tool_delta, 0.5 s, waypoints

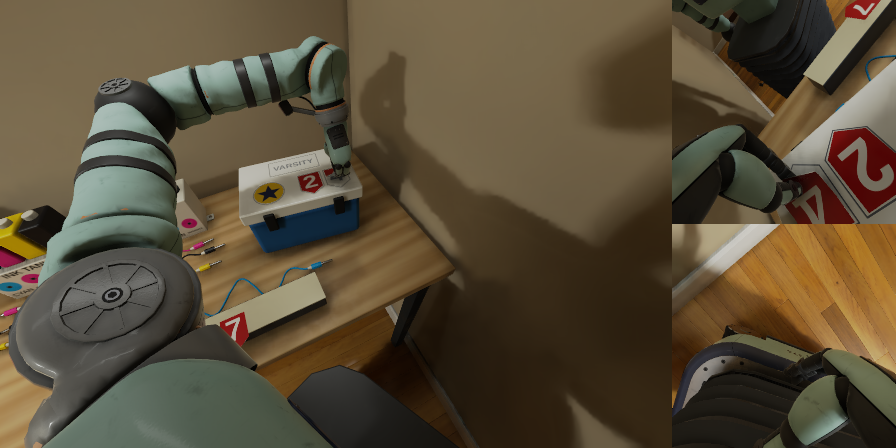R 168 943 -211, -46 45 76, 14 89 -44, 81, tips 13 -10 103, 18 89 104, 3 90 105. L -25 351 436, -6 94 32, -37 -32 87, 0, tips 13 -33 104, 14 -42 105, 5 -38 52. Base. Head 36 44. Camera 1347, -6 77 63, 100 8 0

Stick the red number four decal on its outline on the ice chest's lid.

R500500500500500500500t500500500i500500500m500500500 L500499508535504499500t501493498i501507497m500500501 B500500500
